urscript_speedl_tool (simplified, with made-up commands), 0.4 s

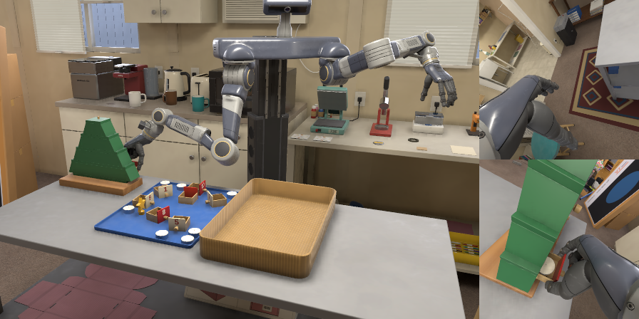R -429 563 1603, -8 97 -24, -94 1 34, 31, tips 18 16 125, 18 78 126, 6 45 63, -10 43 56, -22 41 51. L 736 293 1588, 0 100 0, -32 0 95, 96, tips 15 12 123, 21 -106 124, 4 -106 125, -13 -107 122, -28 -104 102. Base. Camera 629, 0 32 95, 100 0 0

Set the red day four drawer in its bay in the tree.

right: speedl(in_tool([0.036, 0.000, 0.012, 0.00, 0.00, 0.00]), a=5)
right: rq_move(213)
right: set_thumb([0.000, 0.000, 0.000])
right: set_index([0.000, 0.000, 0.000])
right: set_middle([0.000, 0.000, 0.000])
right: set_ring([0.000, 0.000, 0.000])
right: set_little([0.000, 0.000, 0.000])
left: speedl(in_tool([0.000, 0.000, 0.000, 0.00, 0.00, 0.00]), a=5)
left: rq_move(0)
left: set_thumb([0.000, 0.000, 0.000])
left: set_index([0.000, 0.000, 0.000])
left: set_middle([0.000, 0.000, 0.000])
left: set_ring([0.000, 0.000, 0.000])
left: set_little([0.000, 0.000, 0.000])
set_base([0.000, 0.000, 0.000])
